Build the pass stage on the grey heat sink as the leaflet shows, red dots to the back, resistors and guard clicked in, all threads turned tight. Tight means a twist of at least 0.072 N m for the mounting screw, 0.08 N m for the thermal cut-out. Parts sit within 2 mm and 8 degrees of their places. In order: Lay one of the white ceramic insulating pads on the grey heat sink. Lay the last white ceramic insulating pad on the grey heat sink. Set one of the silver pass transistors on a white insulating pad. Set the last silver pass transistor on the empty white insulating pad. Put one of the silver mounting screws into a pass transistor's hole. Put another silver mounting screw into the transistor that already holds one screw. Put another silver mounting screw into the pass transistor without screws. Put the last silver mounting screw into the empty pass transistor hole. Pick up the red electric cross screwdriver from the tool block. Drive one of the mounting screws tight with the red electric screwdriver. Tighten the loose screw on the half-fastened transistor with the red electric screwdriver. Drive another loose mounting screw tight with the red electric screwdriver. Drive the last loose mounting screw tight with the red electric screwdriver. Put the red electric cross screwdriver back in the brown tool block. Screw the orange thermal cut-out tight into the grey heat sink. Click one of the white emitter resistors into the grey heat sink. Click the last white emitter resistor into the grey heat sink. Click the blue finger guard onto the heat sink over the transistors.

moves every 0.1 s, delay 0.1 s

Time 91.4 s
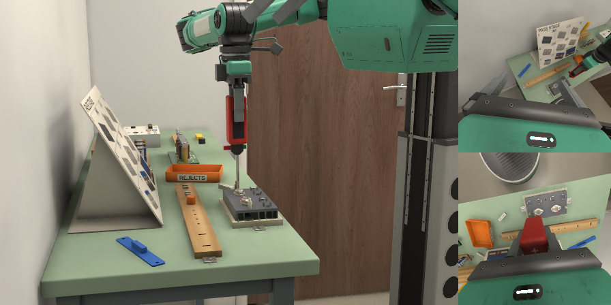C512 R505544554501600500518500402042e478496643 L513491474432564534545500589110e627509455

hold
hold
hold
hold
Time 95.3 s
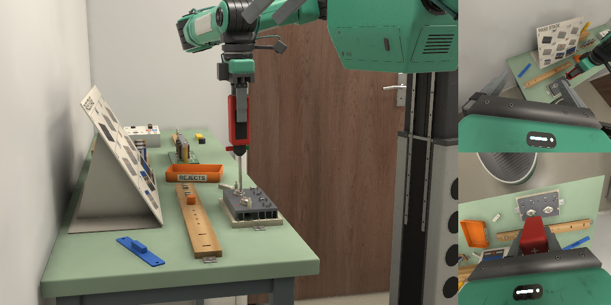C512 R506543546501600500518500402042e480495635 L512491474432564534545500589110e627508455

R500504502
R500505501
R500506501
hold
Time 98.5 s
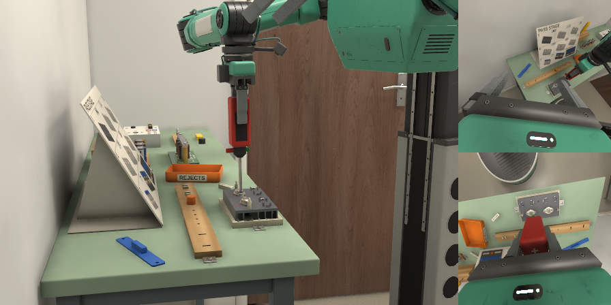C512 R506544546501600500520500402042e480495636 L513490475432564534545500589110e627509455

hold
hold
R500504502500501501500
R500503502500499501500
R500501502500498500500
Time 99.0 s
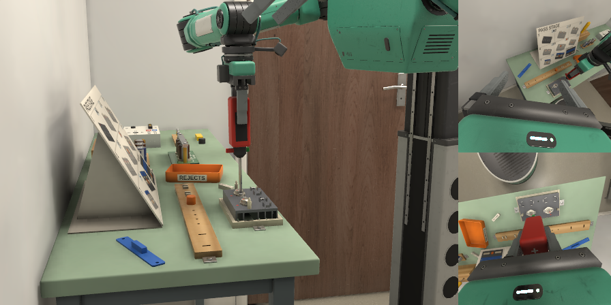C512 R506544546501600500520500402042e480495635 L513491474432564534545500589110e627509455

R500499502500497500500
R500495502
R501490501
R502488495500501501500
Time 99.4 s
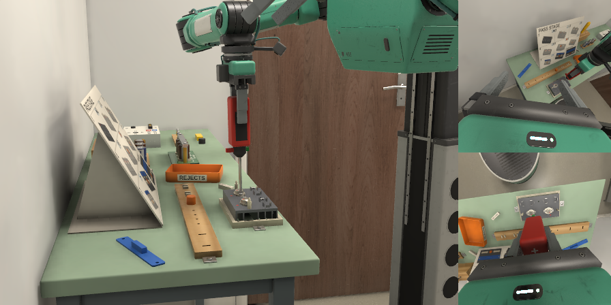C512 R506542546501600501523500403042e480494635 L512491474432565534545500589110e627509455

R504489488500502501500
R506493480500503500500
R506496476499504500500
R504499483
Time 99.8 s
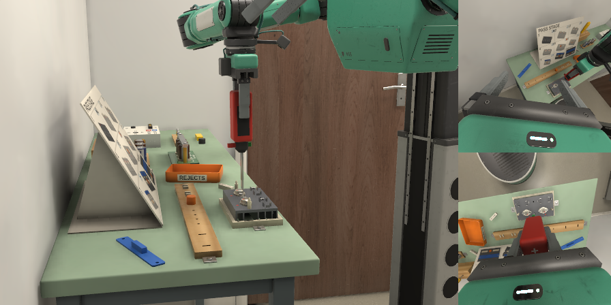C512 R507540539501600501520501402042e481492630 L513491474432564534545500589110e627508455

R502501494
R501501501500500500500
hold
hold
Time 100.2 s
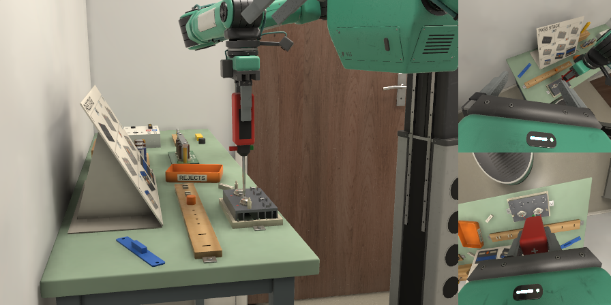C512 R508541536500600500518500402042e482493625 L512491474432565534545500589110e627508455

hold
hold
hold
hold
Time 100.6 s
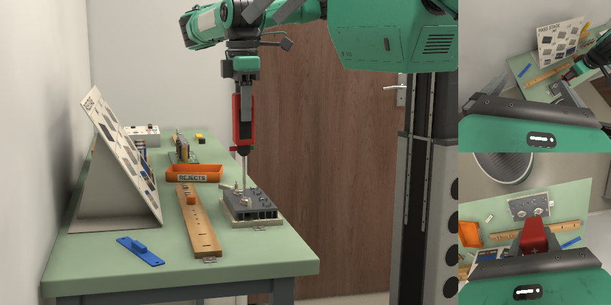C512 R508541536500600500518500402042e482493625 L512491474432564534545500589110e627508455

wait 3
R500499501
R500501501
R500503502
R500503502
R501502501
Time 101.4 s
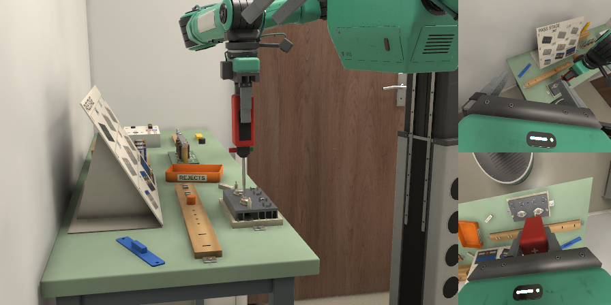C512 R508542536500600501518500402042e482493626 L512491474432564534545500589110e627508455

R501501501
R501501502
R500502502
R500504502
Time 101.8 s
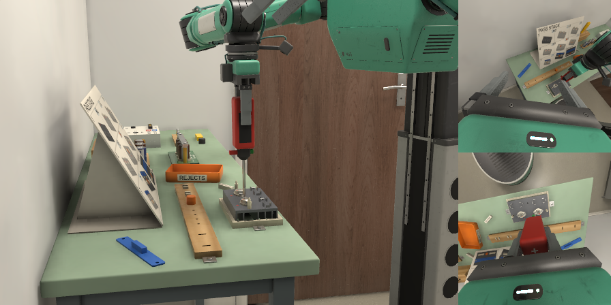C512 R508543536500600500518500402042e482494626 L513491474432564534545500589110e627508455

R500506502
hold
hold
R500506501
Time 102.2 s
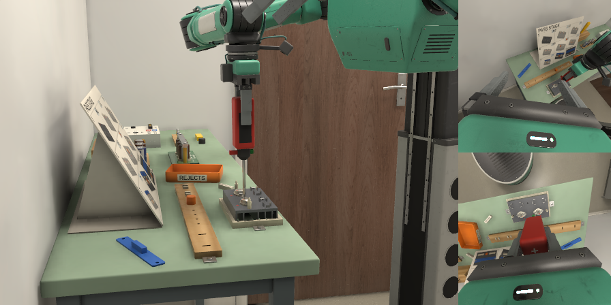C512 R508543536500600500518500402042e482494626 L513491475432564534545500589110e627509455

R500507501
hold
hold
R500507502
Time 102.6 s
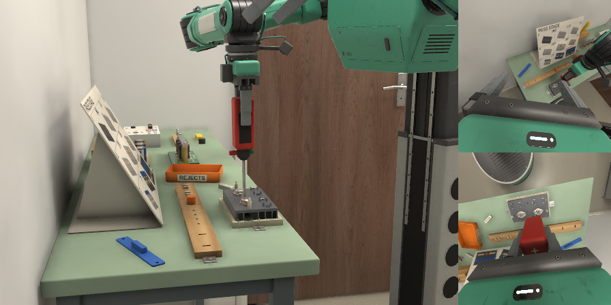C512 R508543536500600501518500402042e483494625 L513491475432564534545500589110e627509455

hold
R500507502
hold
R500507502
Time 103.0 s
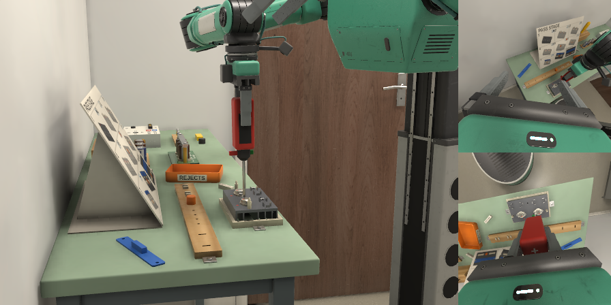C512 R508543536501600500518500402042e483494625 L513491474432564534545500589110e627509455

hold
R500507502
hold
R500507502
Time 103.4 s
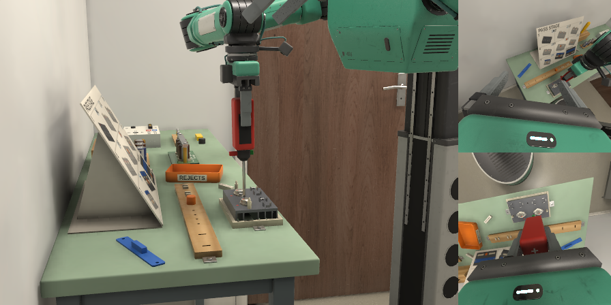C512 R508543536501600500518500402042e483494625 L513491474432564534545500589110e627509455

hold
hold
hold
hold
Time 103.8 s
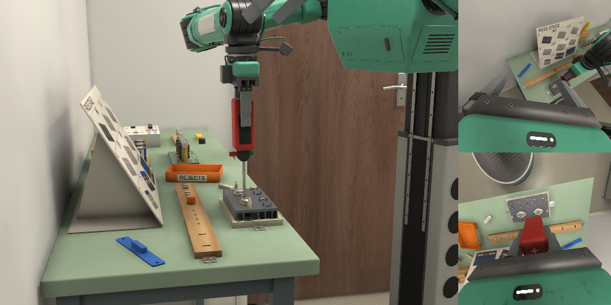C512 R508543536501600500518500402042e483494625 L513491474432564534545500589110e627509455

hold
hold
hold
hold
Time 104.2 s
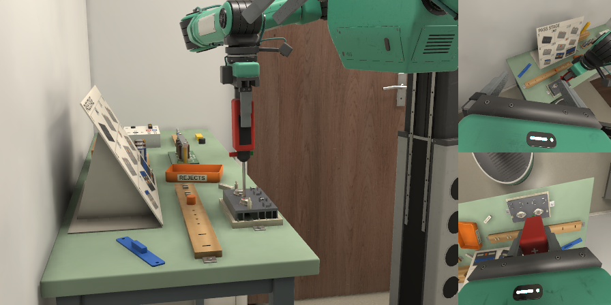C512 R508544536501600500519500402042e483494625 L513491474432564534545500589110e627509455

hold
hold
R500506502
hold
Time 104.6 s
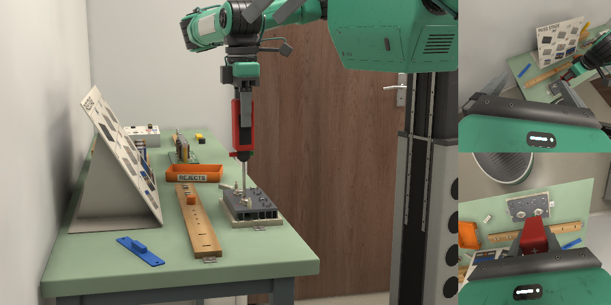C512 R508544536501600500519500402042e483494626 L513491475432564534545500589110e627509455

R500506501
hold
hold
R500504502500501501500
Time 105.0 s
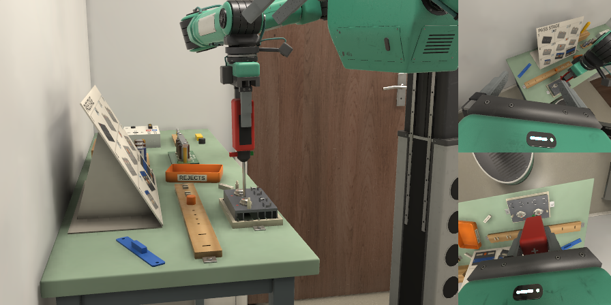C512 R508544536501600500520500402042e483494625 L513491474432564534545500589110e627509455

R500503502500499501500
R500501502500498500500
R500499502500497500500
R500495502
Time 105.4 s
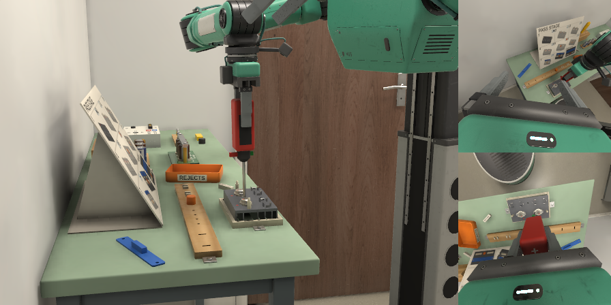C512 R508544536501600500522500402042e483494626 L512491474432564534545500589110e627509455

R501491501
R502488498500501501500
R503489493500502501500
R504492486500503500500
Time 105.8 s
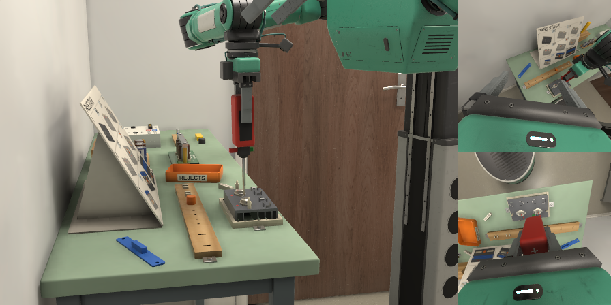C512 R508540534500600501522501402042e483492624 L512491474432565534545500589110e627508455

R505495482500504500500
R504499487
R501502496
R500501502499500500500
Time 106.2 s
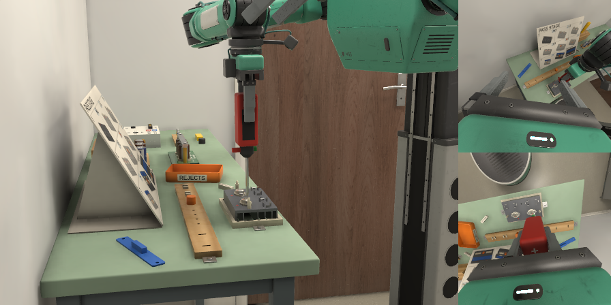C512 R509540528500600501518501402042e485491618 L513491474432564534545500589110e627508455

R500499503
hold
hold
hold
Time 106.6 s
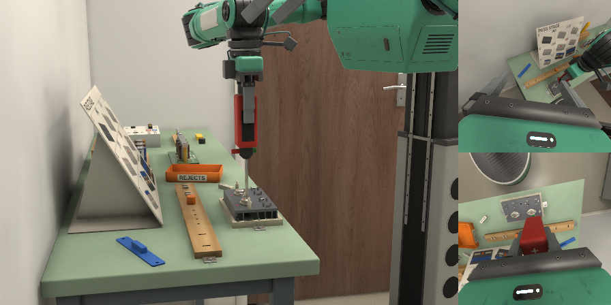C512 R509541529500600500518500402042e485492619 L512491475432565534545500589110e627508455

hold
hold
hold
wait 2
R500501501
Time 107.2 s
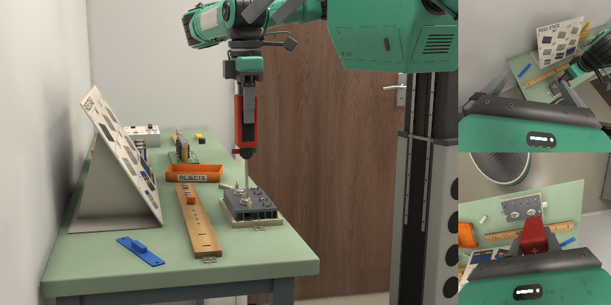C512 R509541529500600500518500402042e485492619 L512491474432565534545500589110e627508455

R500503501
R500503502
R501502502
R501502502
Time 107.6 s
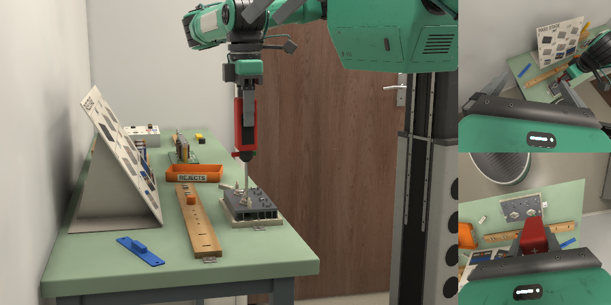C512 R509542528500600500518500402042e485492619 L512491474432564534545500589110e627508455

R500502501
R500503501e503507498
R500505502e502507500
hold
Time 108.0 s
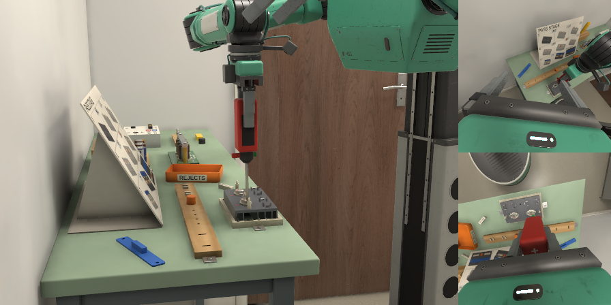C512 R509543528500600500518500402042e485493618 L513490474432564534545500589110e627508455

R500506502
hold
hold
hold
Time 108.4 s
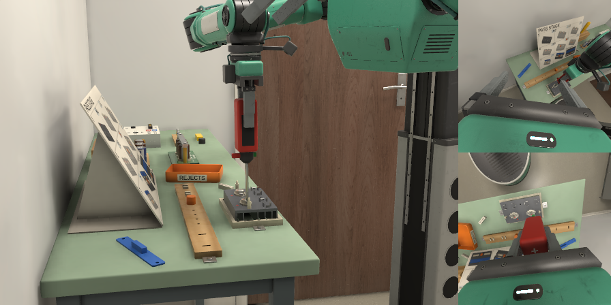C512 R509543528500600500518500402042e485494619 L513491475432564534545500589110e627509455

R500506502
hold
R500506502
hold
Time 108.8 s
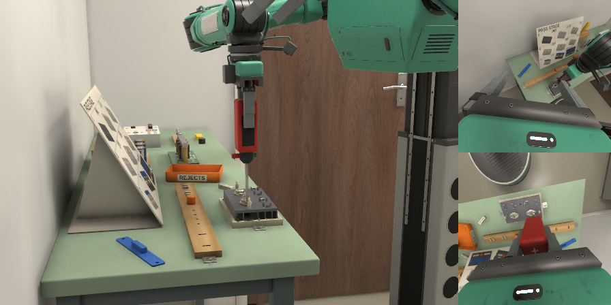C512 R509543528500600500518500402042e485494619 L513491474432564534545500589110e627509455

R500507502
hold
hold
hold
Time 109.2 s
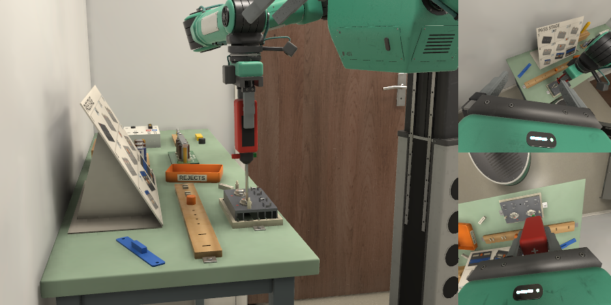C512 R509543528500600500518500402042e485494619 L513491475432564534545500589110e627509455

R500507502
hold
hold
hold
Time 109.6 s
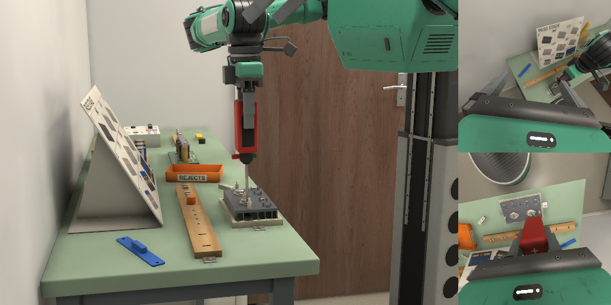C512 R509543528501600500518500402042e485494619 L513491474432564534545500589110e627509455

hold
hold
hold
hold
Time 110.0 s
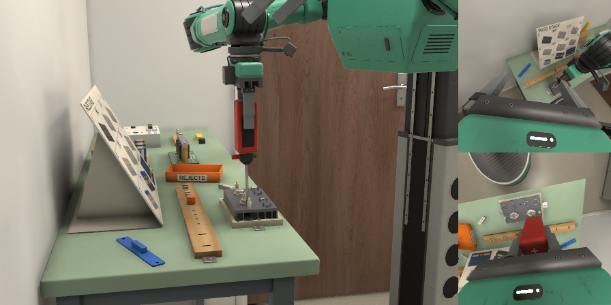C512 R509543528501600500518500402042e485494619 L513491474432564534545500589110e627509455

hold
hold
hold
hold
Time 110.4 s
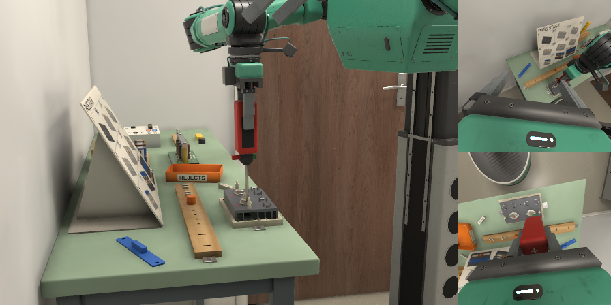C512 R509544528501600500519500402042e485494619 L513491474432564534545500589110e627509455

hold
hold
R500506501
R500506501
